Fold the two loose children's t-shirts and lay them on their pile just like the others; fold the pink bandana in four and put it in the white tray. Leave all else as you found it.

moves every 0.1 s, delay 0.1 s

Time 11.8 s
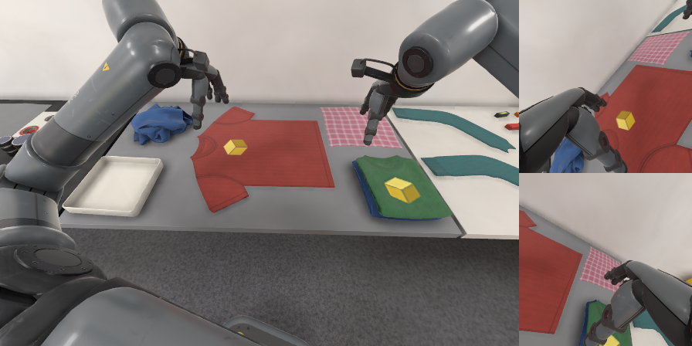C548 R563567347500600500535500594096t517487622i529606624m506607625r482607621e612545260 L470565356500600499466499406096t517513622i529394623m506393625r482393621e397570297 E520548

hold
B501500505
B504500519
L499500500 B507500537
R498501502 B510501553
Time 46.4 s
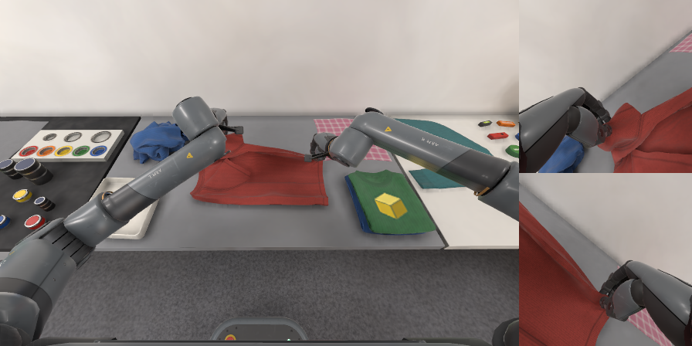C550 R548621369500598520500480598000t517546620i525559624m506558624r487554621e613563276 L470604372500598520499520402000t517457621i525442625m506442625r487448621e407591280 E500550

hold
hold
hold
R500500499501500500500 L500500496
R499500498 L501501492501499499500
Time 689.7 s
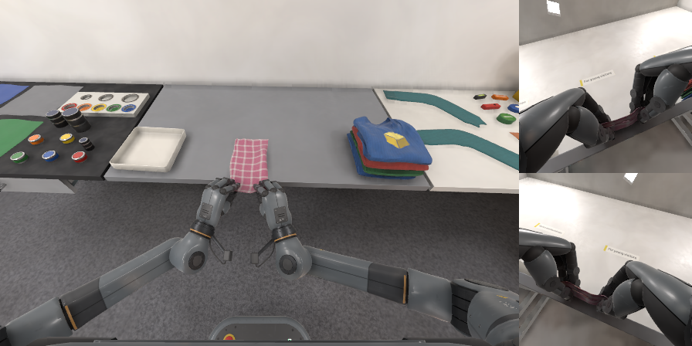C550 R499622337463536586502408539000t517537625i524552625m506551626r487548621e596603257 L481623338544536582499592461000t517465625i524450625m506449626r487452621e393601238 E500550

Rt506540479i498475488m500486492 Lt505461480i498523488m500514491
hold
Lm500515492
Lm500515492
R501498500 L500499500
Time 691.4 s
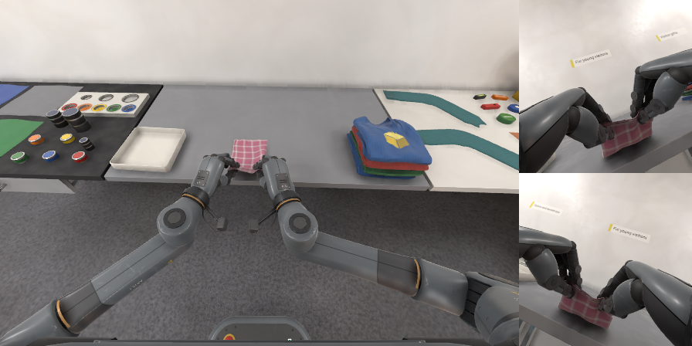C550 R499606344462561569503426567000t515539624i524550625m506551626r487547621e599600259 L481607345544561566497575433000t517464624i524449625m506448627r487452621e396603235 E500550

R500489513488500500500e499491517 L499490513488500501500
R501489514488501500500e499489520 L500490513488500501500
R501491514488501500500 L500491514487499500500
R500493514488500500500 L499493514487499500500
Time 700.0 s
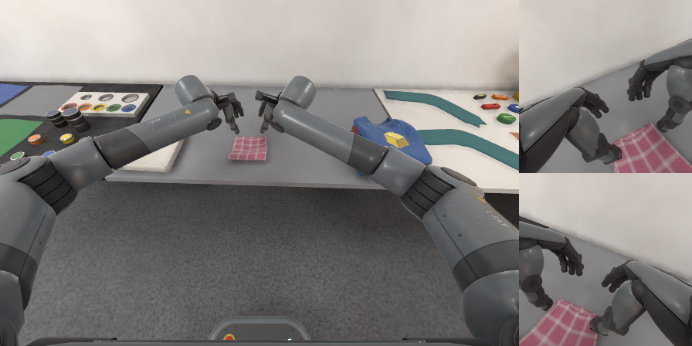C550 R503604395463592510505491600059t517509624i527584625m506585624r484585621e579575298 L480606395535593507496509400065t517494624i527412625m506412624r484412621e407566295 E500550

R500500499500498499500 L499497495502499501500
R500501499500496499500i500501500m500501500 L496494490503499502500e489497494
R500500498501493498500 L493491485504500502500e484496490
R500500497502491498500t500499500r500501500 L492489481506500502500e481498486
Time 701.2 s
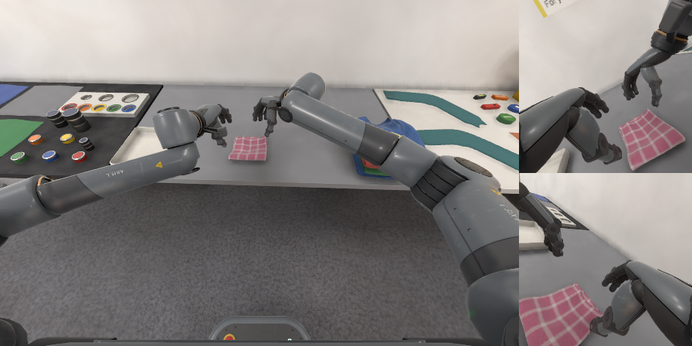C550 R502605392472596501458487590062t517507624i527586625m506586624r484586621e582569299 L472598370524591534497535407065t517494624i527412625m506412624r484412621e388568277 E500550

R495501496502484497500 L500504473508499502500
R494501497502484496500 L501505474508499502500i500501500r500501500
R493501497502484496500 L501505475508499502500
R493501497502484496500t500499500i500501500m500501500r500501500 L501506475508499502500
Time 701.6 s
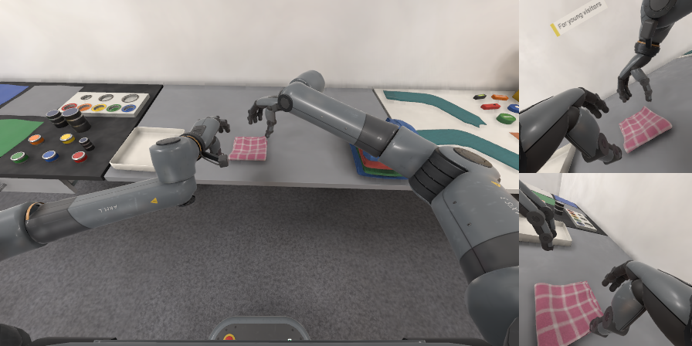C550 R500606390478597498437487577064t516507624i527587625m506587624r484587621e580566301 L472599359520587546497547412065t517494624i527413625m506412624r484412621e384571269 E500550

R493501496502484496500 L501506476508499502500
R493501496502484496500t500499500 L501507477508499502500e497509485
R493501497502484496500 L501507478508499502500t500496500i500503500m500501500e498508487
R493503496502484496500t500499500i500501500m500501500 L502507480509499502500t500499500i500501500e499511487
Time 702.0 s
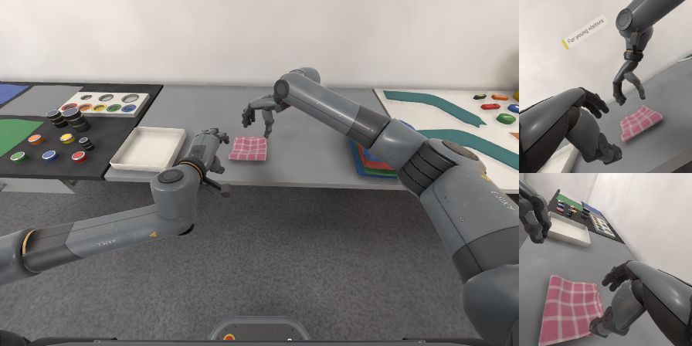C550 R497606389484599496420489559065t516506624i527587625m506588624r484588621e575564303 L473602349517581557497558419065t517494624i527413625m506412624r484413621e383576262 E500550

R493503496502484496500 L503510481508499501500t500497500i500502500e502514487
R493503496502484496500r500501500 L504512482508498502500t500501500i500499500m500501500r500501500e504515489
R492503495502484496500 L506514483509498502500e506516491
R492504495502484495500t500499500 L507515485509498502500t500501500
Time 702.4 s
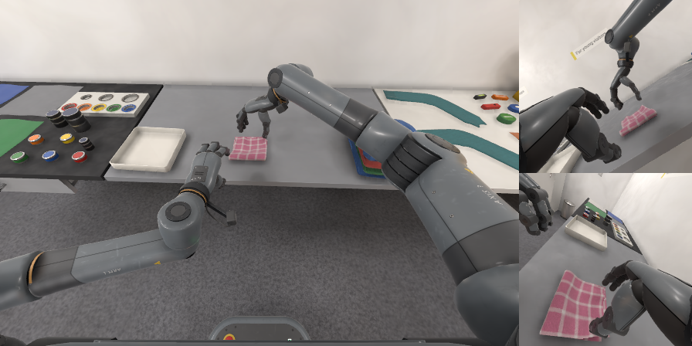C550 R495608387490599496409493540066t516506624i527588625m506588624r484588621e568562306 L474605341514574566497567426061t517492624i527415625m506413624r484413621e383582256 E500550

R493505495503485495500 L508518486508498502500
R493505496503485496500 L509519486508498501500t500501500i500501500
R496507497501486497500 L511520486508498502500t500497500i500503500m500501500
R497507498501489497500 L513520487509497502500t500499500i500501500r500501500
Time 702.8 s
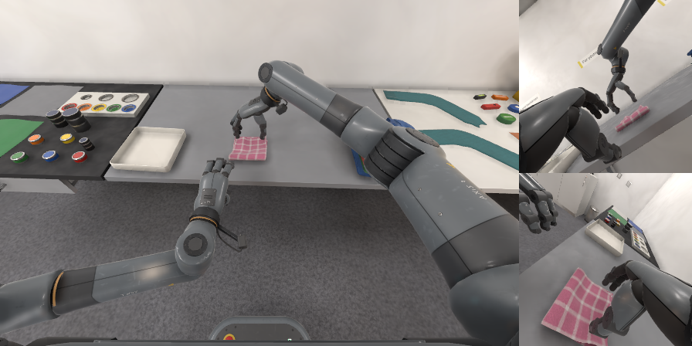C550 R491610385498600499401498515067t516505624i527588625m506588624r484589621e559561307 L478613334509564577497577436062t517493624i527414625m506414624r484413621e388590253 E500550

R498507498501493498500 L514519490508497502500t500496500i500503500m500502500
R499506499 L514517493506498502500t500501500i500499500m500501500
R501506500500498500500 L512514495505498501500t500501500e514512504
R500505500 L509510496t500501500
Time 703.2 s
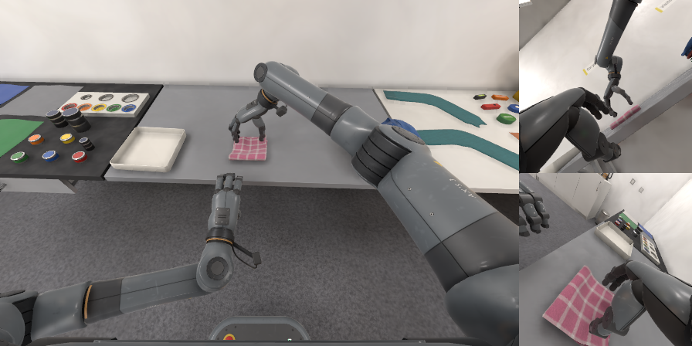C550 R491613385500600500400500506067t516505624i527588625m506588624r484589621e554560307 L483621330504555584497584445059t517491624i527416625m506415625r484414621e395599252 E500550

L505505498502499500500
R500500500
hold
hold
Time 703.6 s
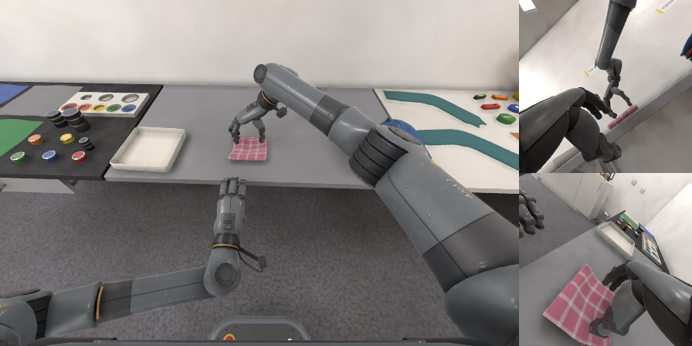C550 R491614385500600500400500505067t516505624i527588625m506588624r484589621e552560307 L485623330503552585498585448060t517492624i527415625m506415625r484414621e398602253 E500550

hold
R500502500
R500505500
R500506500
R500506500
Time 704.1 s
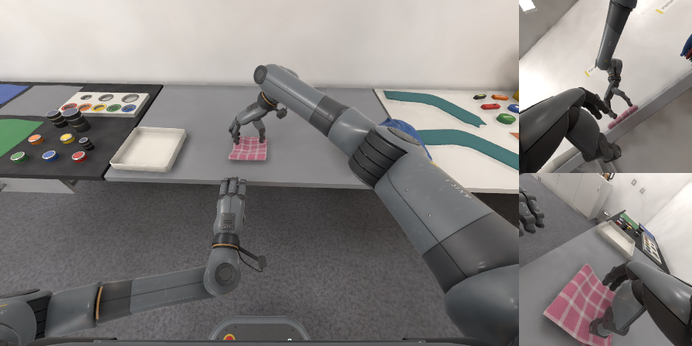C550 R491615385500600500400500505067t516505624i527588625m506588624r484589621e552560307 L485622330503552585498585448060t517492624i527415625m506415625r484414621e398601253 E500550

R500506499
R500505499 L500500500
R500503500
hold
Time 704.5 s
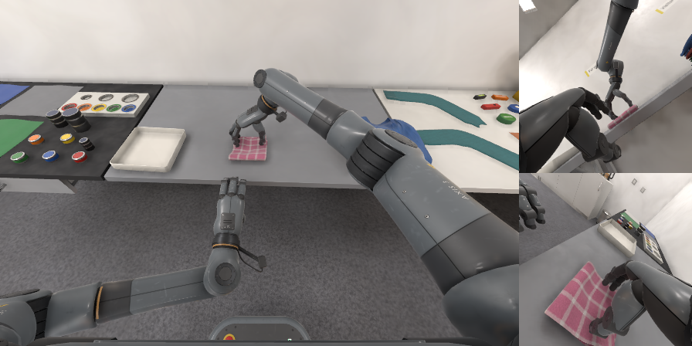C550 R491618385500600500400500505067t516505624i527588625m506588624r484589621e552562307 L485622330503552585498585448060t517492624i527415625m506415625r484414621e398601253 E500550

R500501500
hold
R500502499
hold
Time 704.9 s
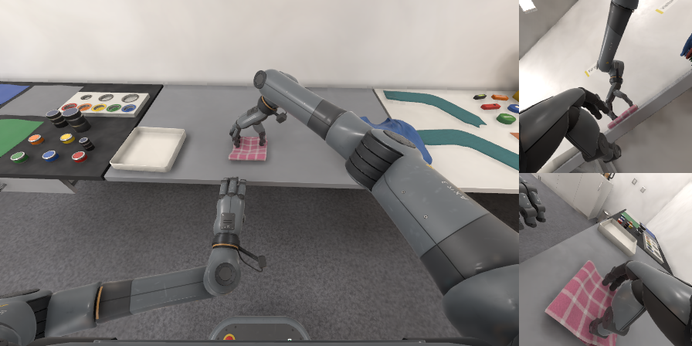C550 R491619385500600500400500505067t516505624i527588625m506588624r484589621e551562307 L485622330503552585498585448060t517492624i527415625m506415625r484414621e398601253 E500550

R500502500
R500502500
R500501498
R500502495
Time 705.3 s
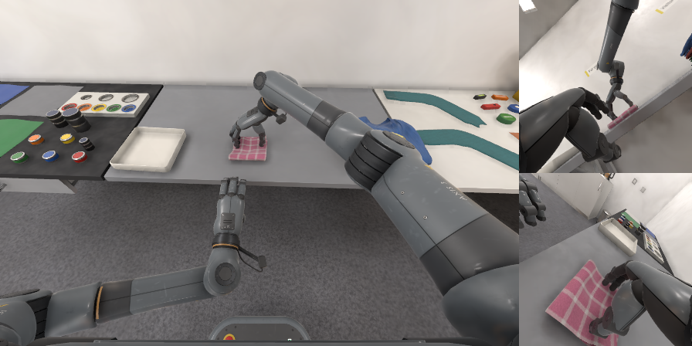C550 R491619385500600500400500505067t516505624i527588625m506588624r484589621e551562307 L485622330503552585498585448060t517492624i527415625m506415625r484414621e398601253 E500550

R500502492
R500501490m500501501
R500502488
R500502488i500501500
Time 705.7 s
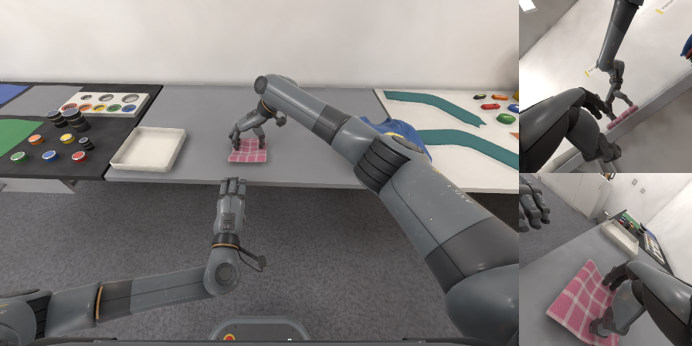C550 R490620382500600500400500505067t516505624i527588625m506589624r484589621e557564306 L485622330503552585498585448060t517492624i527415625m506415625r484414621e398601253 E500550

R500502488
R500502488
R500502490
R500502493
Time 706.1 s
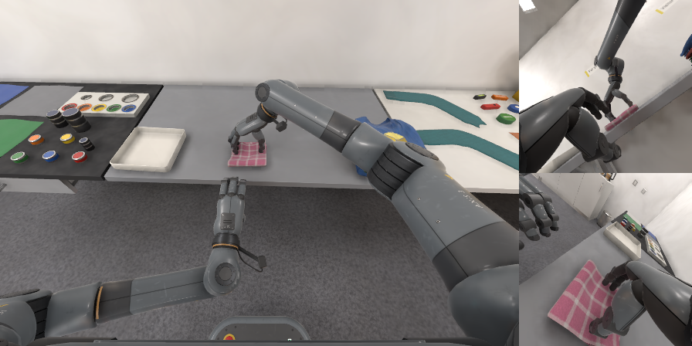C550 R490619377500600500400500505068t516505624i527589625m506589625r484589621e563567305 L485622330503552585498585448060t517492624i527415625m506415625r484414621e398601253 E500550

hold
hold
hold
R500502498
R500502496
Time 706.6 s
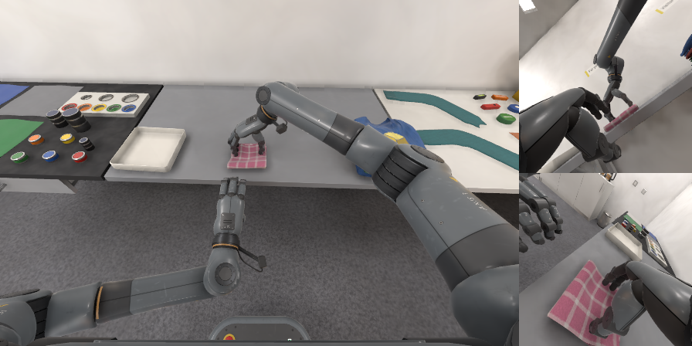C550 R490619375500600500400500505068t516505624i527589625m506589625r484589621e565568305 L485622330503552585498585448060t517492624i527415625m506415625r484414621e398601253 E500550

R500502493
R500502490499501499500
R501502488499502499500
R500502487500502500500m500499500
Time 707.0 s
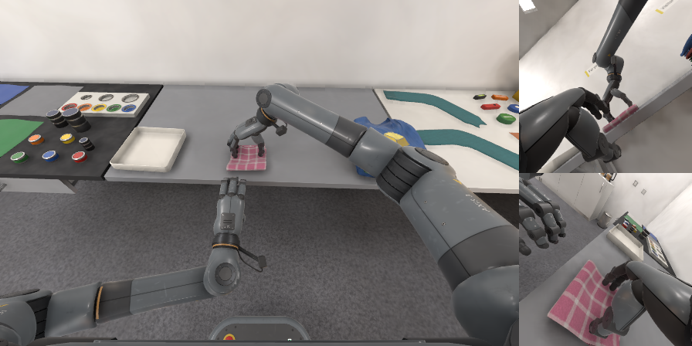C550 R490619372500600500400500506068t516505624i527589625m506589625r484589621e568569304 L485622330503552585498585448060t517492624i527415625m506415625r484414621e398601253 E500550

R500502486500502500500
R500502485
R500502485499502499500
R500502485
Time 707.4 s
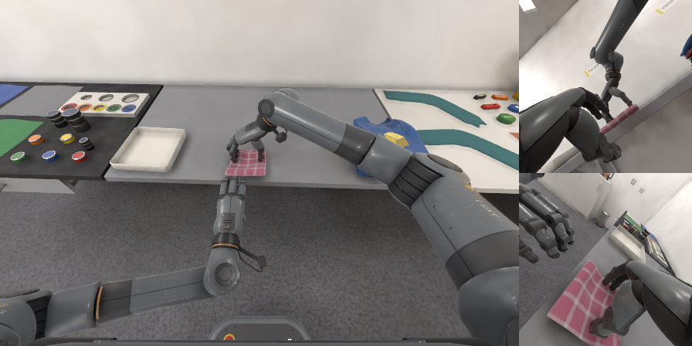C550 R490619366500600500400500508067t516505624i527589625m506589624r484589621e574571301 L485622330503552585498585448060t517492624i527415625m506415625r484414621e398601253 E500550

R500502485500502499500
R500501485
R500501486499502500500
R500502488
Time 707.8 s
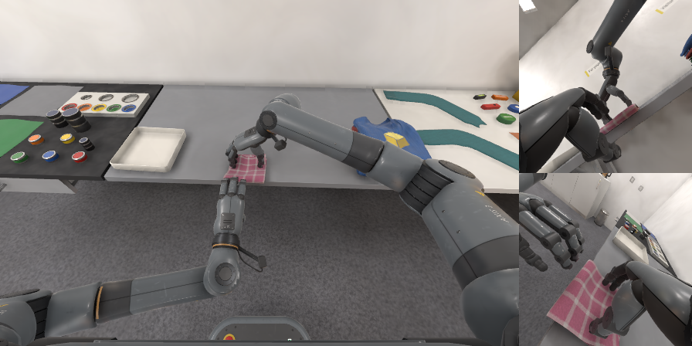C550 R490619360500600501401500511067t516505624i527589625m506589624r484589621e578572299 L485622330503552585498585448060t517492624i527415625m506415625r484414621e398601253 E500550

R500502490500501499500
R500502492500501499500
R500502495i500499500m500501501
hold
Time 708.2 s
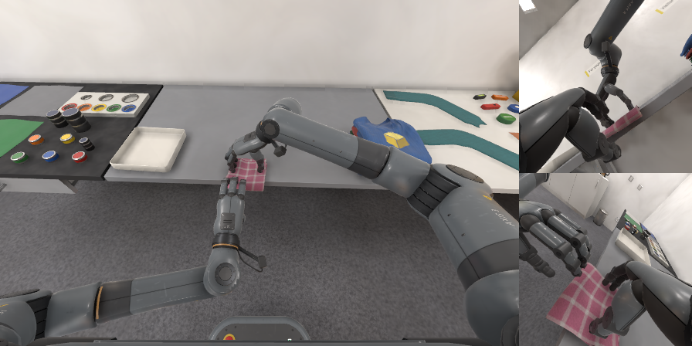C550 R489619355500600501401500513067t516505624i527589625m506589624r484589621e581573298 L485622330503552585498585448060t517492624i527415625m506415625r484414621e398601253 E500550

R500502499
hold
Ri500501500m500501500
R501502500
Lt500499500i500501500m500501500r500501500
L501502502502501500500t500497500i500502500
L503505504504501500500t500499500m500502500r500502500
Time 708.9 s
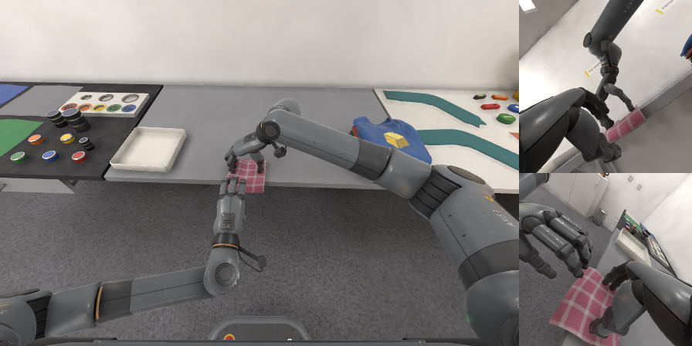C550 R489619355500600501401500513068t516505624i527589625m506589625r484589621e582573297 L485622330503552585498585448060t517491624i527415625m506415625r484414621e398601253 E500550

L504508508506500500500t500497500i500503500r500502500
L504508511508500500500t500489499i500507500m500504500r500502500
L504508513509501500500t500499500i500501500m500501500
L504506514508501500500t500494500i500504500m500503500r500502500
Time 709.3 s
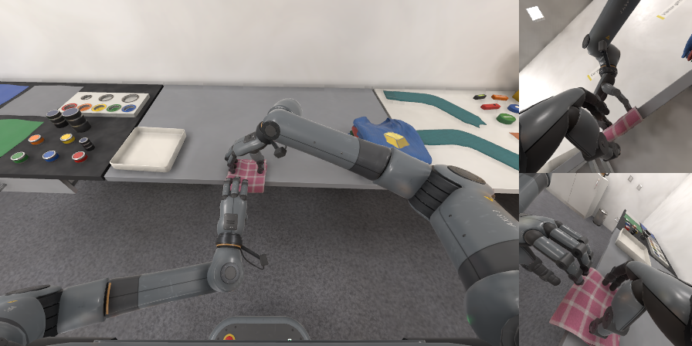C550 R489619355500600500401500513068t516505624i527589625m506589625r484589621e582573297 L487625333504544590498590456052t517487624i527419625m506417625r484416621e401603255 E500550

Ri500499500 L503504515505500499500t500504500i500498500m500501500
L502502515503500499500t500502500i500499500r500502500
L502499512502500500500i500499500
L500499509502500500500t500498500i500503500m500502500r500502500
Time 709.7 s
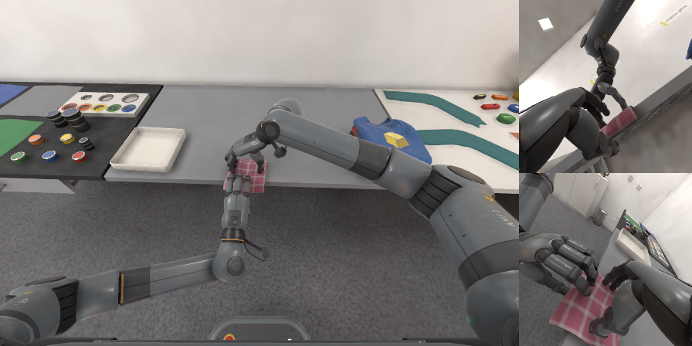C550 R489619355500600500401500513068t516505624i527589625m506589625r484589621e582573297 L488626340505536593498593464050t517486624i527420625m506419625r484418621e405604259 E500550

L500498505501500500500t500496500i500502500m500501500r500504500
Rm500499500 L500496502t501487498i499507499m500504499r501506500
L500495500t500497500i500504500m500504500r500504500
L500496500t500495500i500504500m500503500r501506500
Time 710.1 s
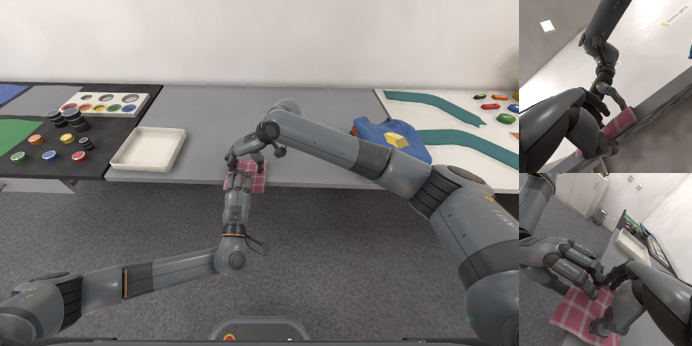C550 R489619355500600500401500513067t516505624i527588625m506589625r484589621e582573297 L488626342504534594498594466046t517484624i526422625m506421625r485421621e406604261 E500550

L500497499499500500500t501487497i499508499m500505499r500505500
L500497498t500498500i500503500m500503500
L500498498499500500500t500499500i500504500m500504500r500504500
Rm500500501 L500499498t499502502i500502501m500503501r500505500
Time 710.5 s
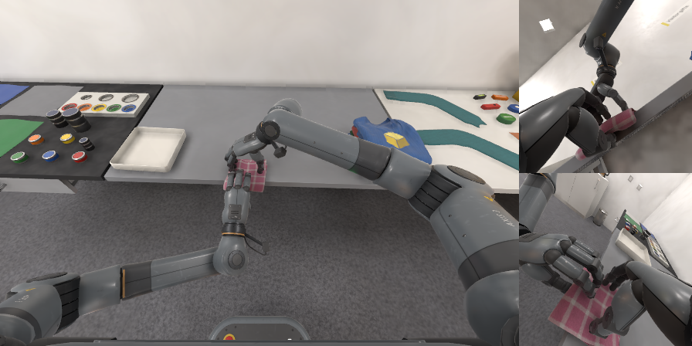C550 R489619355500600500401500513067t516505624i527588625m506589624r484589621e582573297 L488624342504535593498594465026t518472622i526430624m506426624r485428621e405604260 E500550

L500499498499500500500i500503501m500504501r500505500
Ri500501500 L500499498t500497500i500504500m500505500r500505500
L500499499499500500500t500496500i499506500m500505500r500505500
L500499499t500496500i499506500m500506500r500505500
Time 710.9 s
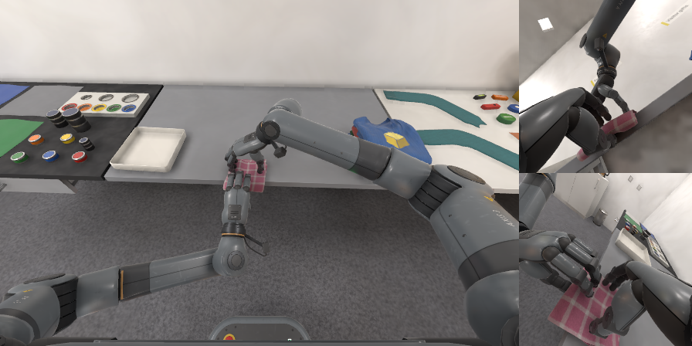C550 R489619355500600500401500513067t516505624i527588625m506589625r484589621e582573297 L488623341504536593498593464025t517474624i525433625m506431625r486434621e405604260 E500550

L500500499499500500500t500496500i500505500m500505500r500505500
L499500498t500496500i499506500m500505500r500505500
Lt500496500m500506500r500505500
Rm500501500 L500501499t500495500i500504500m500505500
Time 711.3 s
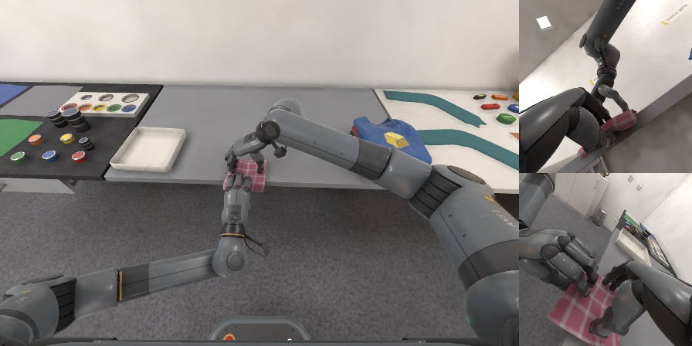C550 R489619355500600501401500513068t516505624i527589625m506589625r484589621e582573297 L488623340504538593498593462014t517469624i525440625m506437625r486440621e404603259 E500550

Lt500495500i500504500m500506500r500504500
Lt500495500i499506500m500506500r500505500
L500501499t500495500i499507500m500506500r500505500
Lt500495500i499508499m500506500r501506500
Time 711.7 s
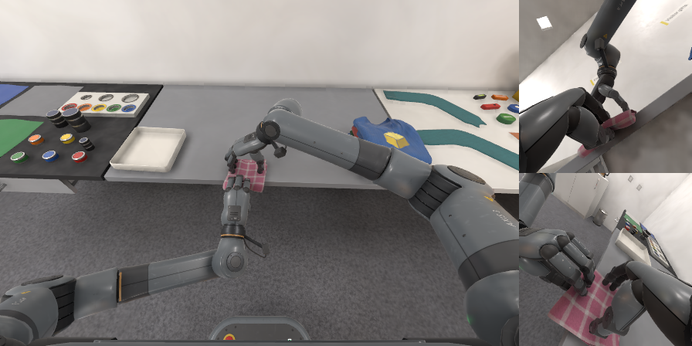C550 R489619355500600500401500513068t516505624i527589625m506589625r484589621e582573297 L488623340504538593498593462003t517464624i524444625m506444625r487445621e404604259 E500550

Lt500493499m500507499r501506500
Lt501491497i499508497m500504498
Lt503476491i499516494m500507496
Ri500499500 Lt505464483i498523489m500511493r500502499
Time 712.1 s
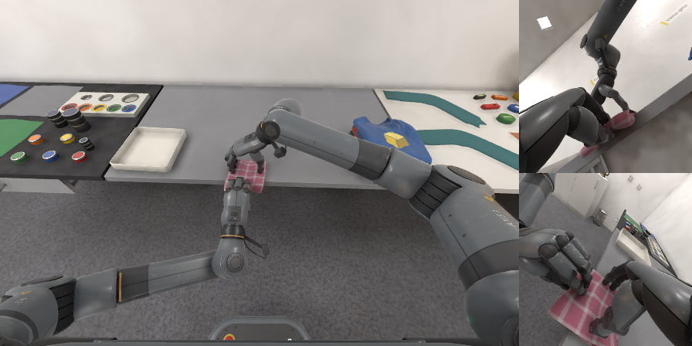C550 R489619355500600500401500513068t516505624i527589625m506589625r484589621e582573297 L488623340504537593498593463000t516464624i524447626m506447626r487451622e404604259 E500550

Rm500500499 Lt506462481i498526488m500513493
hold
hold
Rm500500501 Lt507462481
hold
hold
hold
hold
hold
hold
hold
Ri500501500
hold
Rm500500501
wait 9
Rm500501500
hold
hold
hold
Ri500499500
hold
R500500500
R500497500
R500493501
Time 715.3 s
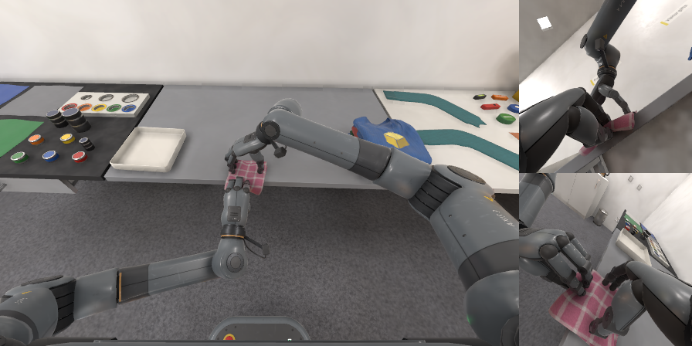C550 R489619355500600500401500513067t516505624i527588625m506589625r484589621e582573297 L488624340504538593498593463000t515462624i524448625m506447626r487451622e404604259 E500550

R500488502
R501483502m500499500
R504479503500502500500
R510477505500503500500i500501500 L500499501
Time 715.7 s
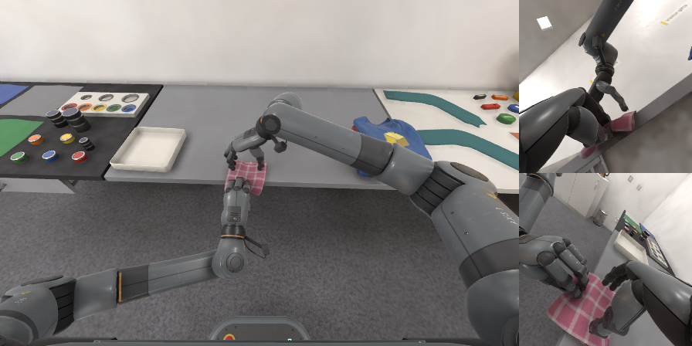C550 R489616355500600500401500513068t516505624i527588625m506590625r484589621e582571298 L488624340504538593498593462000t515462624i524448625m506447626r487452621e404604259 E500550

R519476507500504500500
R527476508499505500500 L500498501
R530478506499505500500 L500497501499500500500
R530479504500505500500 L500493502498500500500
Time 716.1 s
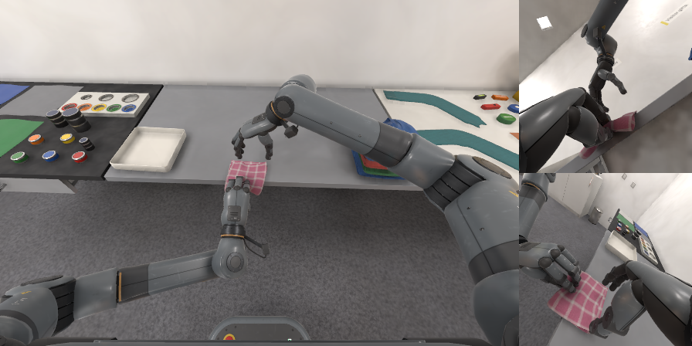C550 R497604358500600500402500519067t516505624i527589625m506589625r484589621e587567297 L488623340504538593498593462000t515462624i524448625m506447626r487452621e404603259 E500550

R530479503500507501500 L500489502497500500500
R529480502500508501500 L499484503496499501500e495495503
R530481501500508501500 L498479505495499501500e493494504
R529483500501509502500e522490485 L498476506495500500500e493494503
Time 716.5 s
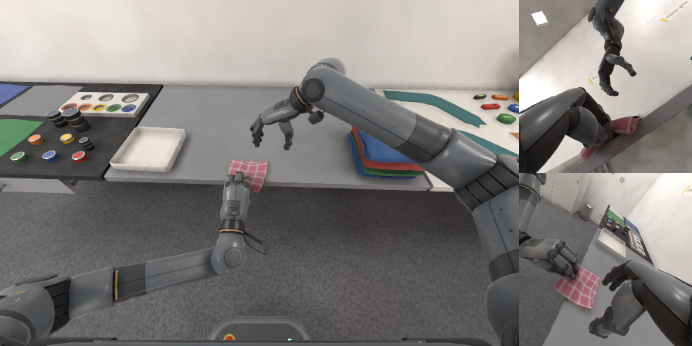C550 R509596359499600500404499528068t516505624i527589625m506589625r484589621e596563293 L488620341504541591498591459000t515462624i524448625m506447626r487452621e403602259 E500550

R528484499501509502500 L497475507495500500500e494493503
R526485497501509502500 L496474509495500500500
R526486494501510503500 L493473511494500500500
R525488492501511503500 L491473513494500500500
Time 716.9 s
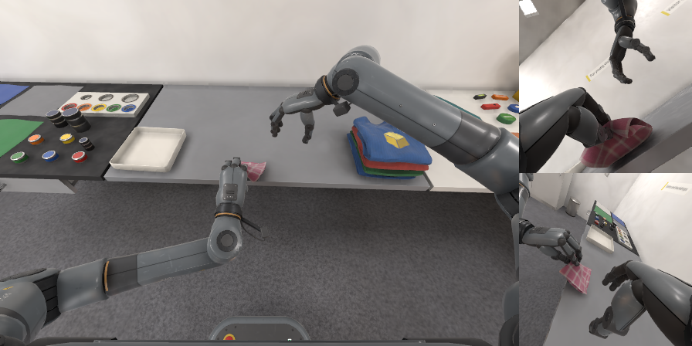C550 R522588358496600502409496542068t516505624i527589625m506589625r484589621e606559285 L487608344504549587498587451000t515462624i524448625m506447626r487452621e400599261 E500550

R522490491502512503500 L489473514494500500500
R518492491502511503500 L487476514495499501500
R515493492501508502500 L484480514496499500500e489485506
R514494494501507501500 L481484513497500500500
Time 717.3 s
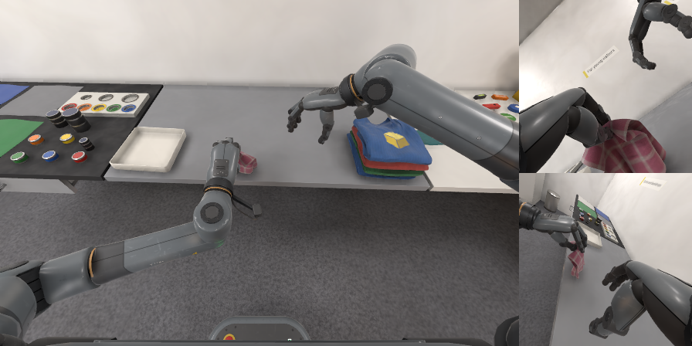C550 R532583355492599506418490556068t516505624i527589625m506589625r484589621e615556275 L482597350503557582497582443000t515462624i524448625m506447626r487452621e396595263 E500550

R512495495501507501500 L477485514497500500500
R511496494501507502500 L474485514498500500500
R510496494501507502500 L471486513498500500500
R509497495501507501500 L470488513498500500500
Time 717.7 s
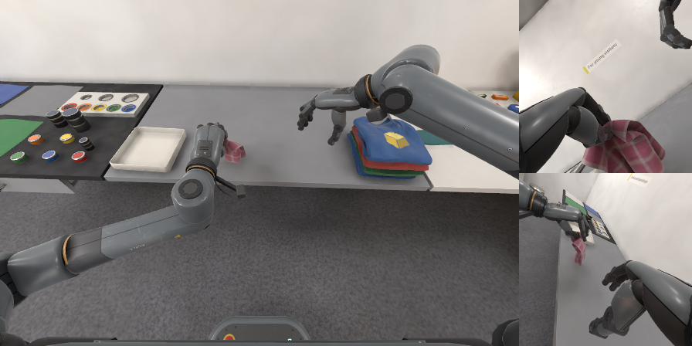C550 R537581352490599509425487565068t516505624i527589625m506589625r484589621e619553267 L472591356503561579497579439000t515462624i524448625m506447626r487452621e389587262 E500550

R508497495501507501500 L469490514498499500500e482476493
R508498495501507501500 L469493514498499501500
R508498495502506501500 L470494514498500501500
R507498495502506501500 L471497513498500500500
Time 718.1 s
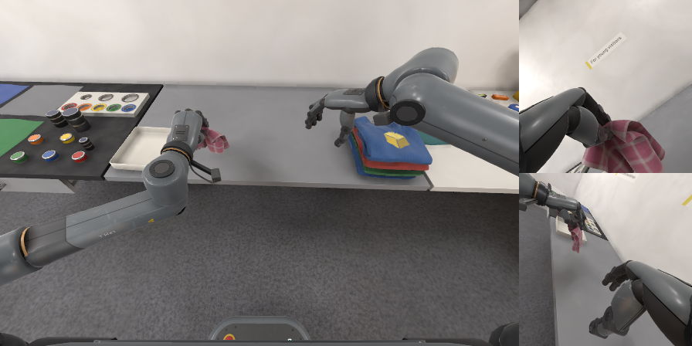C550 R541579350489599511431485571068t516505624i527589625m506589625r484589621e622550262 L461586361503563578498578437000t515462624i524448625m506447626r487452621e382577259 E500550

R506498495501506501500 L470498513498500500500
R506498495501505501500 L469499513498500500500
R506498495501505501500 L469499514e492483492
R506498495501505501500 L470498514499500500500
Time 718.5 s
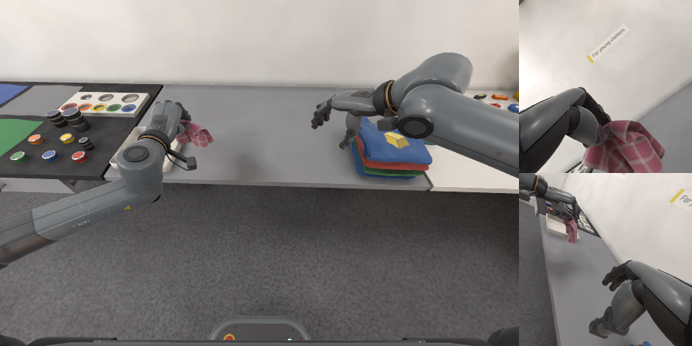C550 R544578348489598515439482577068t516505624i527589625m506589625r484589621e624547256 L445585368503566575497575434000t515462624i524448625m506447626r487452621e377570254 E500550

R505498496501505501500 L470498513
R504499496501505501500 L471500511498499500500
R504500496501505501500 L471499511
R504500497501505501500e501488491 L472499510499500500500
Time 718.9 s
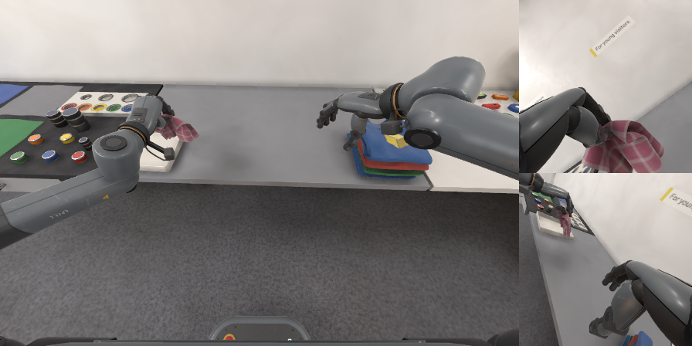C550 R546578346489598517445479581068t516505624i527589625m506589625r484589621e625543251 L432585374503567574497574433000t515462624i524448625m506447626r487452621e375564251 E500550

R502500497501504501500e501492493 L474501509498501501500
R501499497501503500500 L476502508
R502500498501502500500 L477503507499500500500e499497497
R503500499500502500500 L478504506e499499497
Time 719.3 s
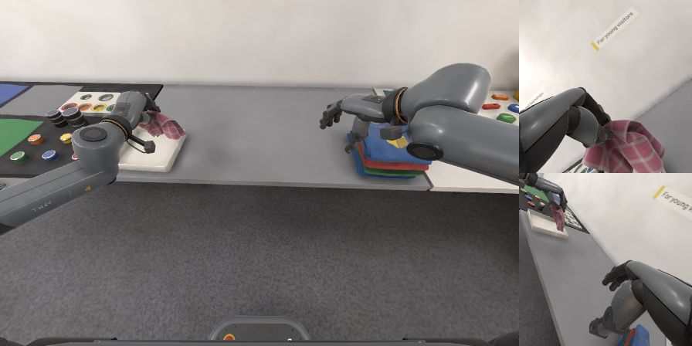C550 R547578345489597519451478584068t516505624i527589625m506589625r484589621e626540248 L421585378503569572496572431000t515462624i524448625m506447626r487452621e374562249 E500550

R502500498500502500500 L479505506499501500500
R501500498501502500500 L481506505
R501500499501502500500 L484506504499500500500
L488505503499500500500
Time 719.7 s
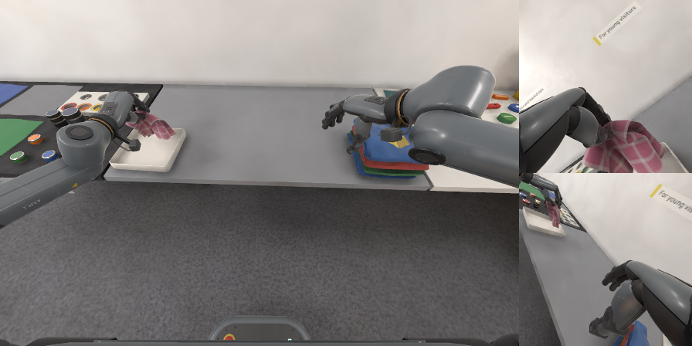C550 R548578344489597521453477585068t516505624i527589625m506589625r484589621e626538247 L412587380504570571496571430000t515462624i524448625m506447626r487452621e374562248 E500550

R500500500500501500500 L491503502
R500500500 L494502501
hold
hold
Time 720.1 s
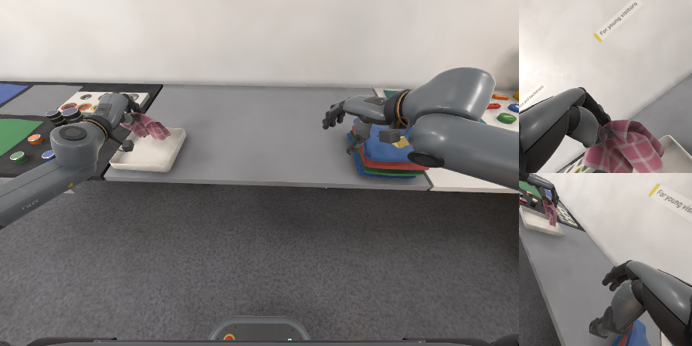C550 R548578344489597521455477586068t516505624i527589625m506589625r484589621e626538246 L408589381504571571496571429000t515462624i524448625m506447626r487452621e374564247 E500550

hold
hold
hold
hold
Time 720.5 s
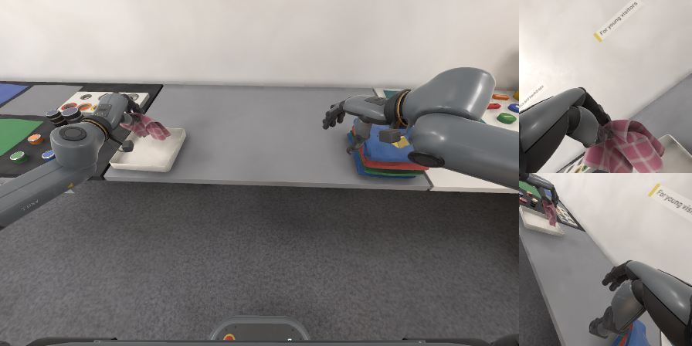C550 R548578344490597521455477586068t516505624i527589625m506589625r484589621e626538246 L407589381504571571496571429000t515462624i524448625m506447626r487452621e374565247 E500550

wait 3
L500500502
L500500505
L500500508501501500500
L500501509
L499501510502501500500
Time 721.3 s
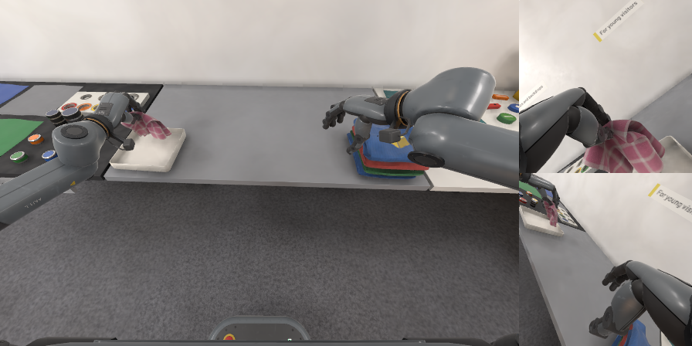C550 R548578344490597521455477586068t516505624i527589625m506589625r484589621e626538246 L407589383504570571496571430000t515462624i524448625m506447626r487452621e375566249 E500550

L499501510
L500505509502500500500
L500508507
L500512502501500500500
